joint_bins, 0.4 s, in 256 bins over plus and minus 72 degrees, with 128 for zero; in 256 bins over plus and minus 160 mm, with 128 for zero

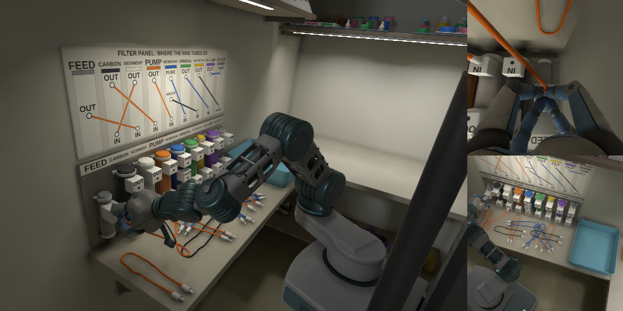R joints 14 -99 39 92 54 10 -8, 531 428 996, 83 25 -51, 12 80 59, 5, tips 0 -16 155, 14 0 155, 0 8 152, -8 0 152. Torso joints 580. Base. Camera -101 664 1472, 64 -65 -40, -68 -72 8

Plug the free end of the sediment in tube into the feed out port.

128 133 126 126 122 131 123 0 128 128 128 128 128 128 128 128 128 128 128 128 128 128 128 128
